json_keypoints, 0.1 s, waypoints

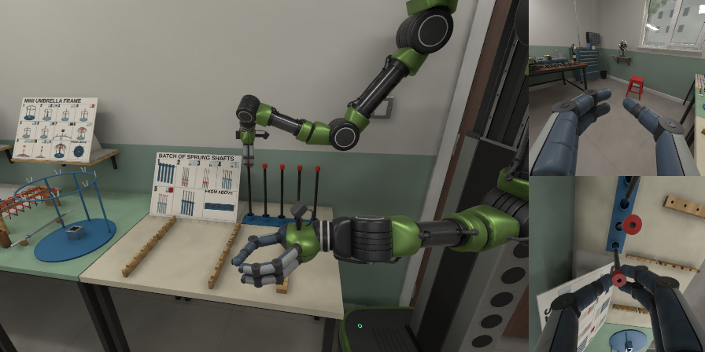R 642 -309 995, 3 3 -100, -14 99 3, 5, tips 0 -12 143, 12 13 146, -12 8 145. L 603 331 1045, 87 49 -8, 49 -87 -3, 16, tips 0 17 146, 12 -16 147, -12 -16 146. Base. Camera 562 679 1364, 1 -92 -40, -100 -1 -2
{"right": {"points": [638.4, -313.2, 1114.5, 643.3, -321.9, 994.2, 639.8, -297.0, 994.9], "thumb": [0.0, -12.0, 142.7], "index": [11.5, 12.8, 146.1], "middle": [-11.5, 7.8, 144.8]}, "left": {"points": [499.0, 272.8, 1055.1, 612.2, 315.5, 1044.9, 594.6, 347.1, 1045.9], "thumb": [0.0, 17.1, 145.7], "index": [11.5, -16.0, 146.9], "middle": [-11.5, -16.1, 146.4]}, "base": [0.0, 0.0, 0.000]}

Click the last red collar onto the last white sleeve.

{"right": {"points": [638.0, -312.4, 1110.5, 642.9, -319.4, 990.4, 640.2, -299.6, 990.8], "thumb": [0.0, 6.2, 133.7], "index": [11.5, -6.2, 138.1], "middle": [-11.5, -7.5, 137.5]}, "left": {"points": [498.8, 274.4, 1054.5, 612.4, 315.8, 1044.3, 595.1, 347.6, 1045.4], "thumb": [0.0, 17.2, 145.6], "index": [11.5, -16.1, 146.9], "middle": [-11.5, -14.4, 146.2]}, "base": [0.1, -0.4, 0.001]}
